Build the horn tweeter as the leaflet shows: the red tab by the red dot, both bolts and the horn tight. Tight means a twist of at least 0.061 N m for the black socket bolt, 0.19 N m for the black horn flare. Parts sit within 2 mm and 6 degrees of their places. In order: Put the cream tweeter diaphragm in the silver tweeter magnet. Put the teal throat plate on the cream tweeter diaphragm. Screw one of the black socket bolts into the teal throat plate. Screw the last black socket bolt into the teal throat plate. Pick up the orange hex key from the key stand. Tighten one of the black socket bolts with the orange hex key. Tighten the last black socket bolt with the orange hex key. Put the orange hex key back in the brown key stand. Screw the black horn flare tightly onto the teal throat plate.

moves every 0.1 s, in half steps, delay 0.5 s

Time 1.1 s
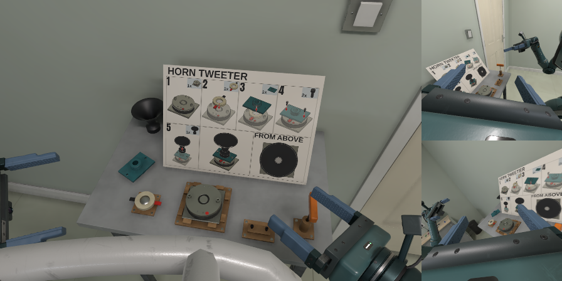C548 R524611313436507576574531560110e567668228 L432597313596507528524535409110e380656256

hold
B500501500
B501504499
B503509497
B505514495
B506519494
B507523494
B509527493
B510530491
B511533490
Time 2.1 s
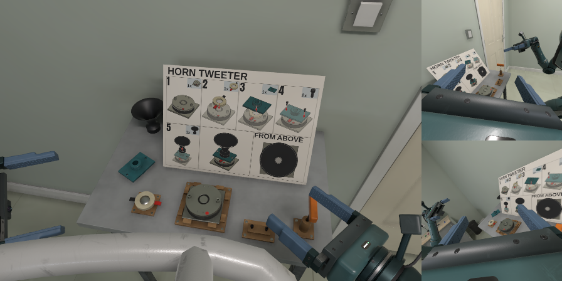C548 R523611314436507576574531559110e564668229 L431597314596507528524535409110e377656258

B511535489
B512536489
B512538489
B513539489
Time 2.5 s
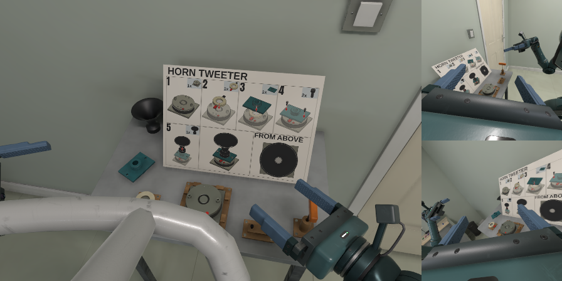C548 R516611319437507578575531558110e555668234 L424597321596507526522535409110e368656267

B513539488
B513538488
B512537489
B512536490
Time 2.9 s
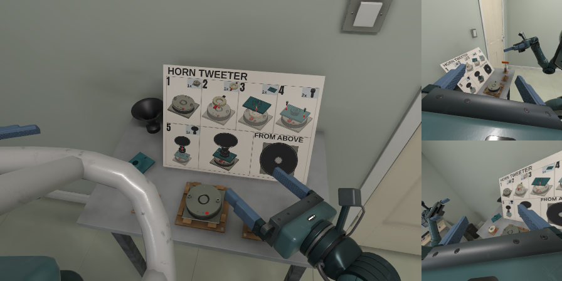C548 R506611327440507580577531555110e542668240 L414597332597507523519535408110e357656279

B511533490
B510531491
B509527492
B508524493
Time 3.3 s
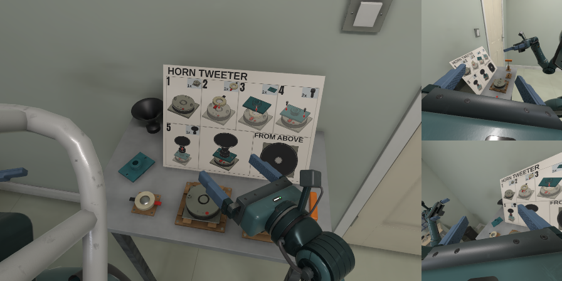C548 R495611336443507582579531553110e529668248 L404597344598507519516535408110e345656293

B506520494
B505516495
B503511497
B502507498
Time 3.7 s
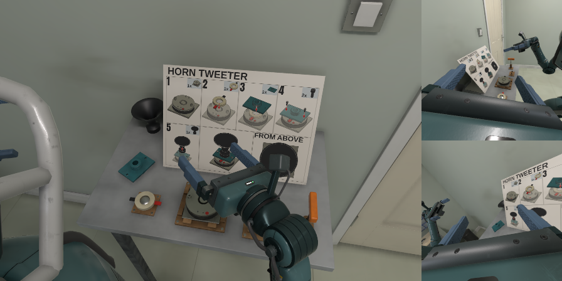C548 R487611344445507583580531550110e518668254 L395598354598507517513535407110e336656305

hold
hold
hold
hold
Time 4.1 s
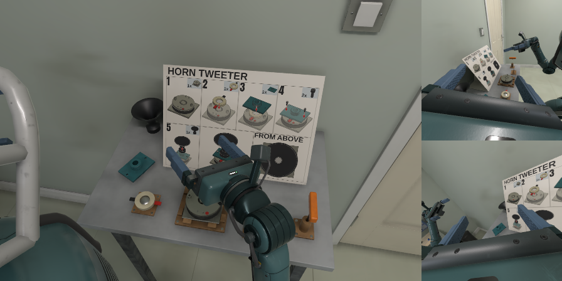C548 R482611348446507584581531549110e513668258 L390598360599507515512535407110e331656311

L502500500
L508502503498502500500
L514504503494504502500e503500510
L518506505492504501500e507502517
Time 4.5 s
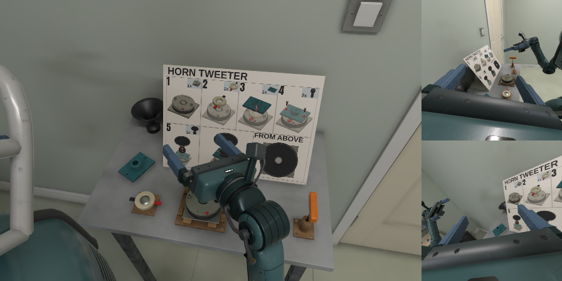C548 R481611349447507584581531549110e512668258 L390597361599507515511535407110e330656311

L526508506490504501500e509502519
L532510506488506503500e510502523
L538510505486508503500e510500527
L544512505484508505500e512500529
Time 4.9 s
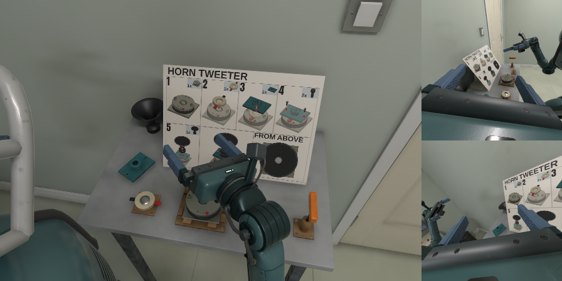C548 R481611349447507584581531549110e512668258 L391598361599508513510533406110e330656312

L550514504481508507500e513498533
L554514502481510509500e515496537
L558516499481510509500e517496539
L562520497479510512500e519494542
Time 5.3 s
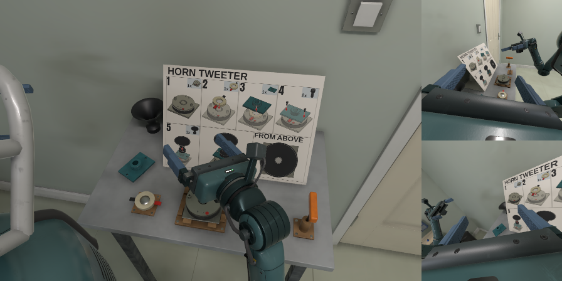C548 R481611349447507584581531549110e512668258 L398600362599510508505525403110e332657317

L569522493479508514500e519492544
L569522489481508517500e520488546
L569526485480508519500e520486548
L570530483480508523500e520482548
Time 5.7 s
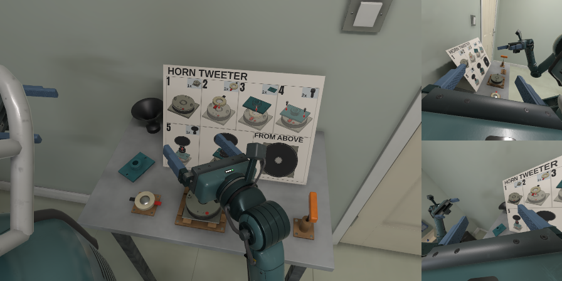C548 R481611349447507584581531549110e512668258 L409603363599517500498512401110e336656325

L570532481482506523500e520480548
L568536477484504525500e522478548
L562540475484502527500e520476546
L558542472486500529500e520470546
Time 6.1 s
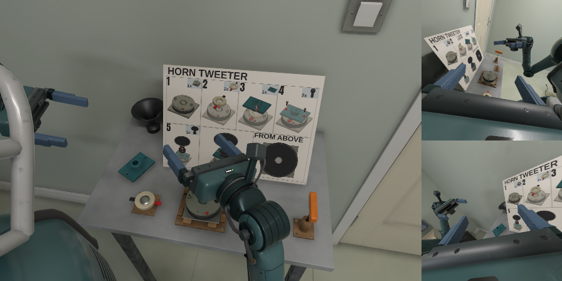C548 R481611349447507584581531549110e512668258 L423608361596528490491496401110e340654335

L552546472490496531500e519468544
L546550474492494531500e519466544
L538554475494494532500e517466541
L532558478496492532500e515464539
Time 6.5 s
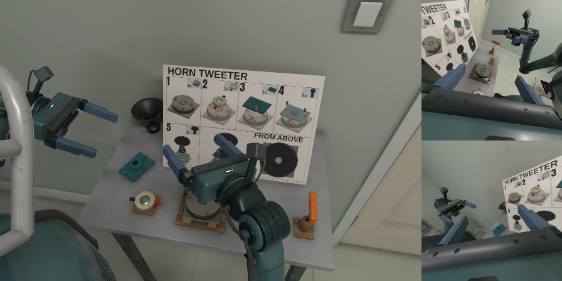C548 R481611349447507584581531549110e512668258 L438615356589543482489482402110e345649344

L525558482498490530500e513460535
L517558485500488528500e512460531
L511558489502486528500e512460529
L504558494504484528500e512460529
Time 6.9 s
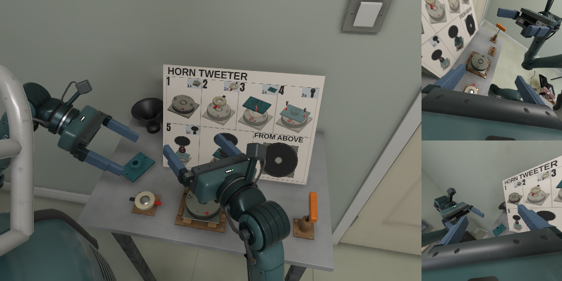C548 R481611349447507584581531549110e512668258 L447626351578560482498474404110e349642353

L498556498506484525500e508460525
L492554501506484523500e504464520
L488550505506486521500e505464518
L485546509508486521500e505466518
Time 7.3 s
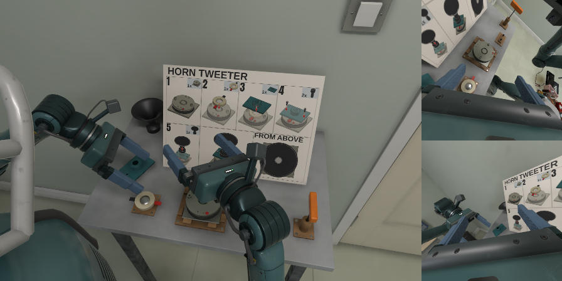C548 R481611349447507584581531549110e512668258 L452638347564576488512474404110e351634360

L483542513509484519500e505466516
L481538513509486515500e503468512
L481536513507486513500e501472510
L481530513507488513500e501474510
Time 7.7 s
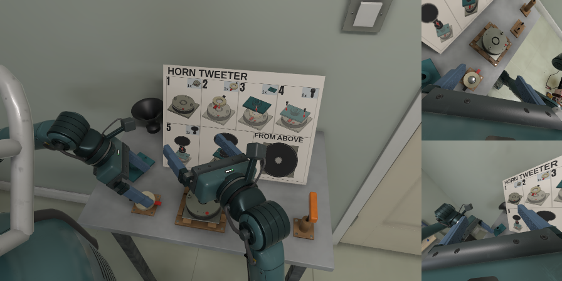C548 R481611349447507584581531549110e512668258 L450650348551586498527482405110e353626365

L481524513507488511500e501476508
L483520513507490509500e500482506
L485518511506492506500e500486504
L489514509504494504500e500490502
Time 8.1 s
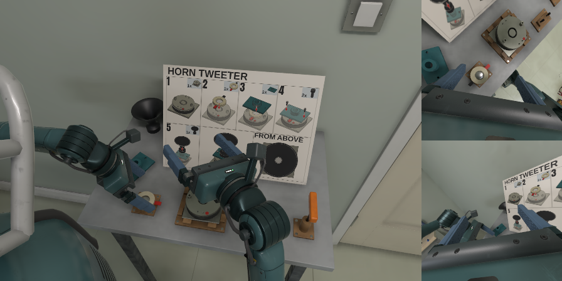C548 R481611349447507584581531549110e512668258 L447658350541591508538491408110e353620368

L492508505502496504500e500492502
L494506502502498502500e500492502
Le498494502
hold
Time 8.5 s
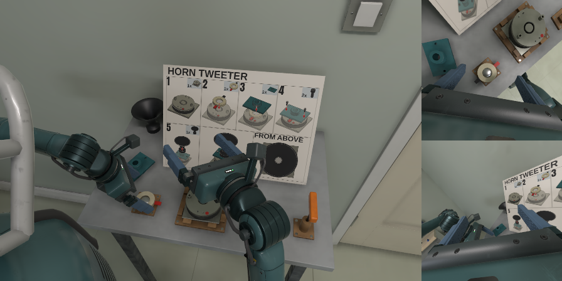C548 R481611349447507584581531549110e512668258 L443663353534593515545498411110e354616369

hold
hold
L504512500500500500464
L506524502
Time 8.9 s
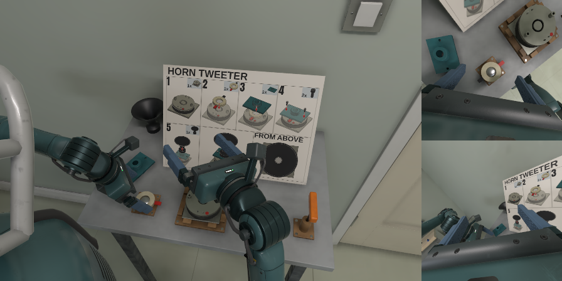C548 R481611349447507584581531549110e512668258 L442664353532593517547500412110e353614369

L508538501
L506544500
L502536500
L502520500
L500508500
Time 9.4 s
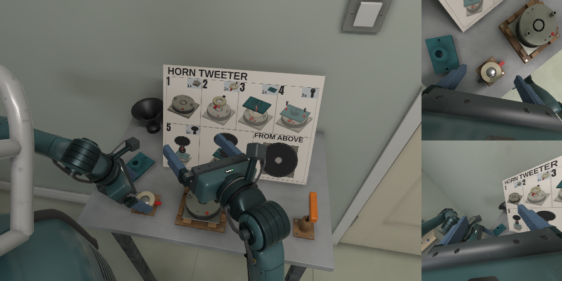C548 R481611349447507584581531549110e512668258 L443667354532593517547500412096e354616369

hold
hold
L500500500500500500471
hold
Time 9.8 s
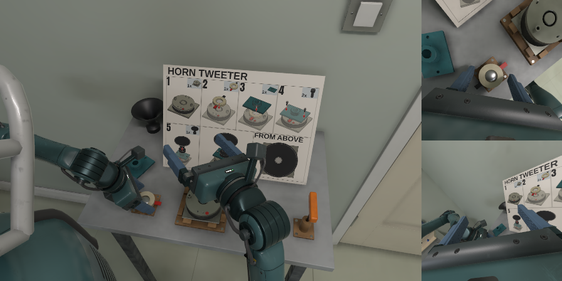C548 R481611349447507584581531549110e512668258 L443673354532593517547500412074e355619368

hold
hold
hold
hold
hold
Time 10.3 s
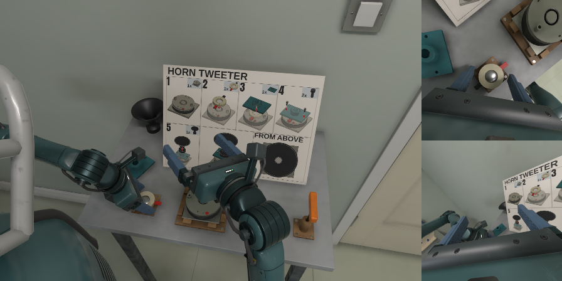C548 R481611349447507584581531549110e512668258 L443674354532593517547500412069e354620368

hold
L500500500500500500490
R496498500500498498500
R490498501498496496500
R482496501498492494500e523488516
R476496500497488492500e533482519
R470498500495486490500e540476523
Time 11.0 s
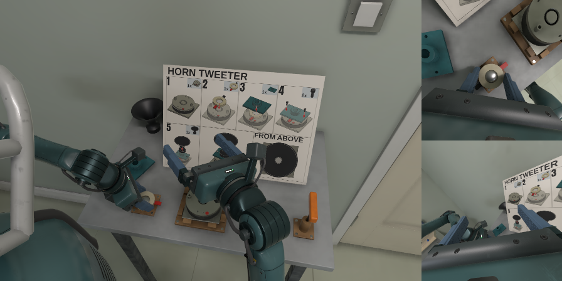C548 R481611349447507584581531549110e512668258 L443674354532593517547500412052e355620368

R468500499493484485500e546470530 L500500500
R466502497491482483500e551462534
R468506496490482479500e557454535
R472512494486484477500e562444533
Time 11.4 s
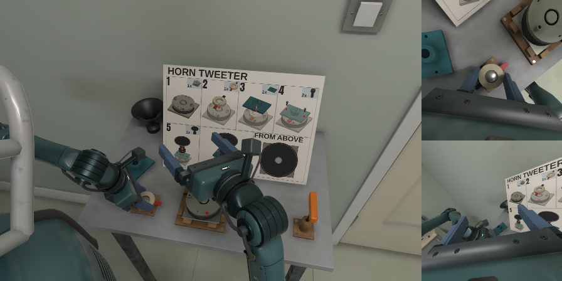C548 R478610349442510581580529553110e516666261 L443674354532593517547500412052e355620368

R479518492484486475500e564436531
R491524493482490471500e566428527
R503530492478494468500e564420523
R517532493476498468500e563412517
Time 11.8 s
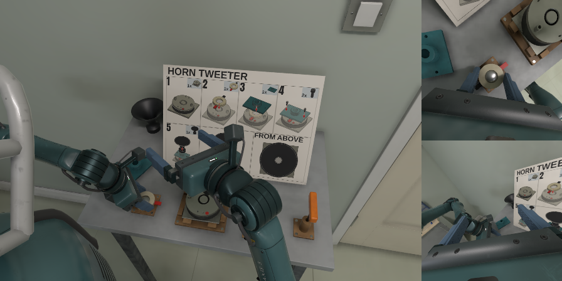C548 R471611348435523572576523561110e527658268 L443674354532593517547500412052e355620368

R535532495474504468500e560408507
R551530494474508468500e554404498
R565526491474514468500e549402488
R577522490474520470500e542404481
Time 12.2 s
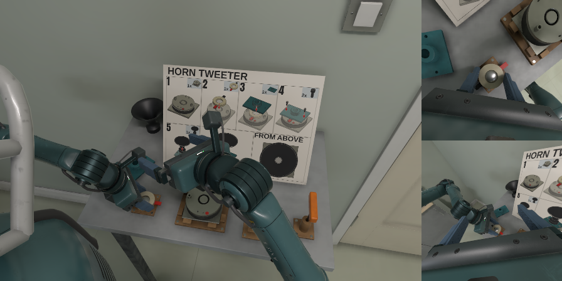C548 R468616347437545563575516564110e540643274 L443674354532593517547500412052e355620368

R587514489476526472500e536408471
R593508485478530476500e531414458
R598500480479534480500e524420452
R600494476481536482500e518426447
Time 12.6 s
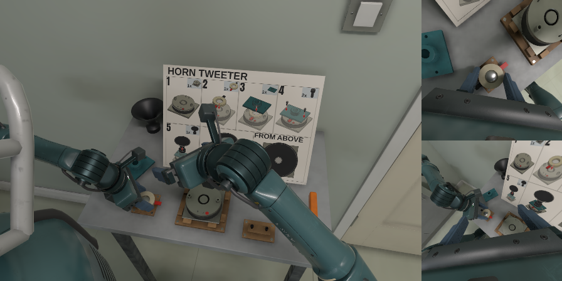C548 R478622345453569555581509557110e552624273 L443674354532593517547500412052e355620368

R597490471483536487500e512440447
R591488469485536491500e506450448 Le500500500
R581486466486536495500e502458450
R573484466490534497500e500470452
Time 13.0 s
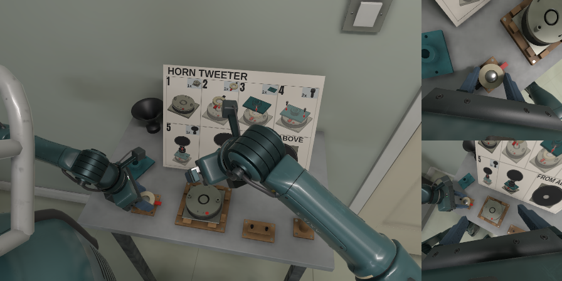C548 R497624342478584550593502538110e558605265 L443674354532593517547500412052e355620368

R565484467492530499500e498474454
R555488468492528501500e497480460
R544490471494524502500e497484464
R536492475496520502500
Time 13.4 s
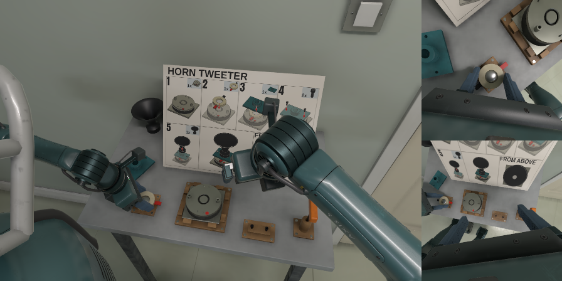C548 R516621336496590543599498513110e560594254 L443674354532593517547500412052e355620368

R528494480498516502500
R519496485498510502500
R511496491498506500500
hold
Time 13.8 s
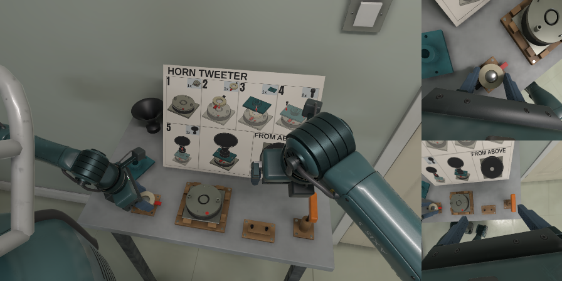C548 R528619329504592538600499492110e560590244 L443674354532593517547500412052e354620368

hold
hold
L500488500
L502474500500502502500
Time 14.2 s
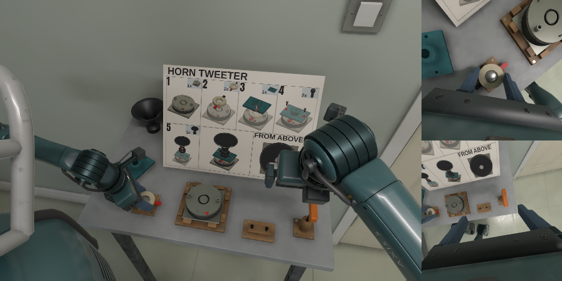C548 R532618325506593536599500484110e559590241 L443674354532593517547500412052e354620368

L512456499500514504500
L528446496500530506500
L549448494499550510500
L563454493499568512500
L573460492497582510500
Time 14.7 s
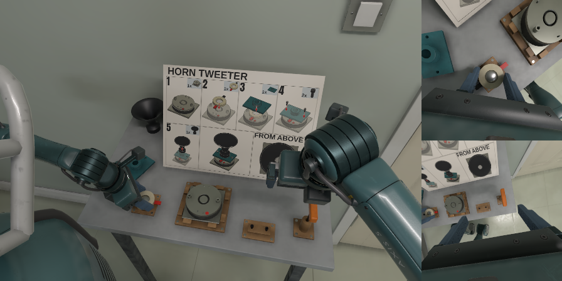C548 R532617325507593536599499483110e559590241 L443672354532593517547500412052e355618369

L575466492497586508500
L575478490496588504500
L571492490496590500500
L571506492494588494500
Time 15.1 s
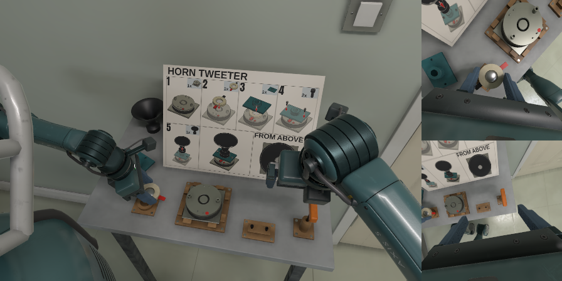C548 R532617325507593536599499483110e559590241 L452661353530595506515502401052e365612373

L573516492493586489500
L567526493493572489500
L552530496495556490500
L532526499496534494500
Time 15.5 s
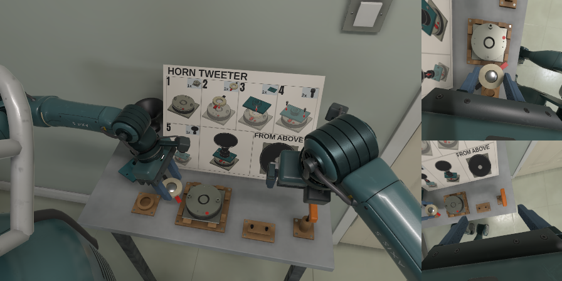C548 R532617325507593536599499483110e559590241 L468656350524596486454498411052e382609374

R500500500 L514520499498516496500
L504512500
hold
hold
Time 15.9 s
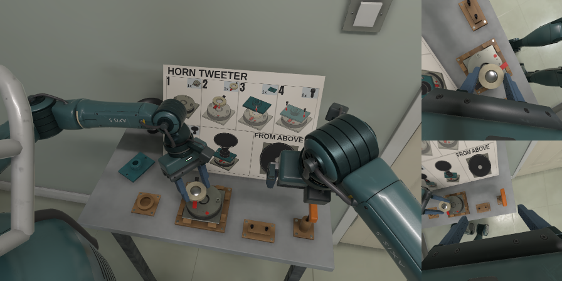C548 R532617325507593536599499483110e559590241 L481661349518593470415499447052e396613371

hold
hold
L500504500
L500508500
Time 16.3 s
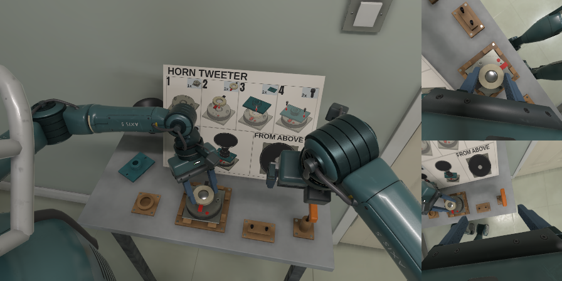C548 R532617325507593536599500483110e559590241 L483664349518593468412500453052e399614370

L498510500
L498510502
L500510502
L500508500
L500508500
L500508500
L500510500
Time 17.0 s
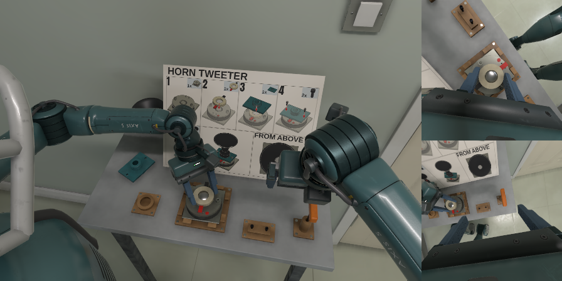C548 R532618325507593536599500483110e559590241 L483665349518593468412500453052e398615370

L500508500
hold
hold
L500500500
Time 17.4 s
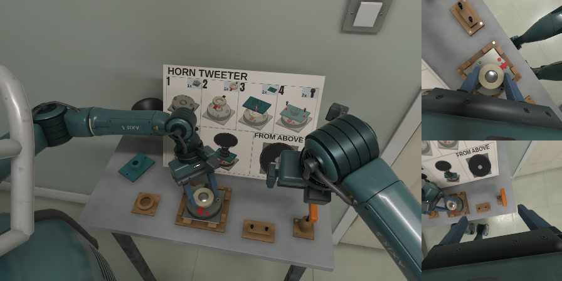C548 R532617325507593536599500483110e559590241 L483667349518593468412500453052e398616370

hold
hold
hold
L500500500500500500514
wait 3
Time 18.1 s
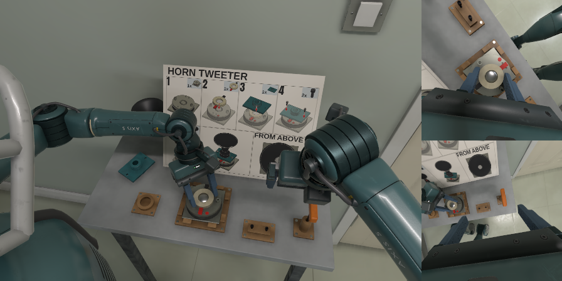C548 R532618325507593536599500483110e559590241 L483668349518593468412500453052e398616370

hold
hold
L500490500
L498480502500498502500
L487468509502486504500
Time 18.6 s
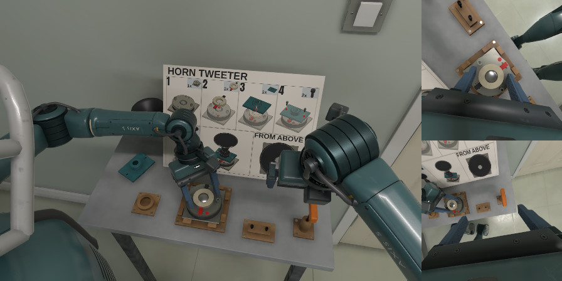C548 R532617325507593536599500483110e559590241 L483668349518593468412500453066e398616370

L475466518503470508488
L457476531507448515500
L443490540509428519500
L432502545511416517500
L428506549511412515500
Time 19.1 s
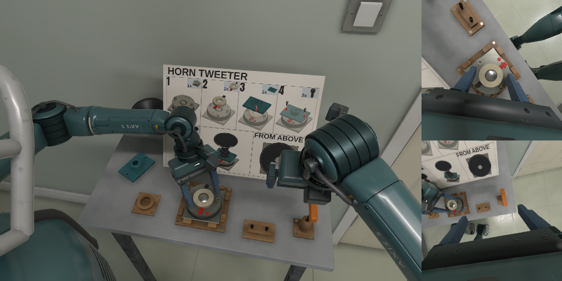C548 R532618325507593536599500483110e559590241 L482664350518593469414499449066e397614371

L428508549511412511500
L428508549511410507500
L428508549512408501500
L428506549510410497500
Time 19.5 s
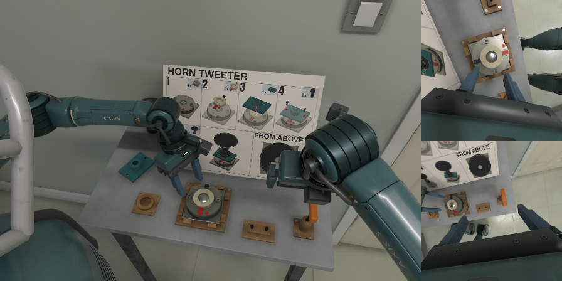C548 R532618325507593536599500483110e559590241 L471661357518597483447496415054e386610374

L428506549511410493500
L428506549511410489500
L428506549513410485500
L428506549513414483500
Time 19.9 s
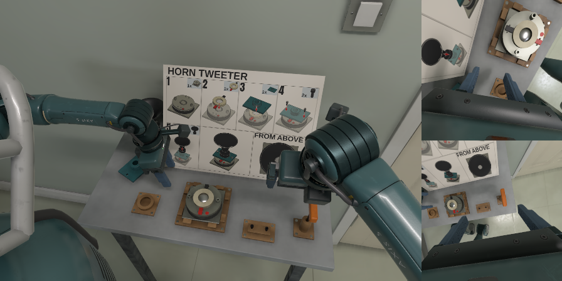C548 R532617325507593536599500483110e559590241 L456663368518598504509502400054e372608374

L441512539509428483500
L453518530507444485500e459508483
L473520518507466491500
L487516509504484496500
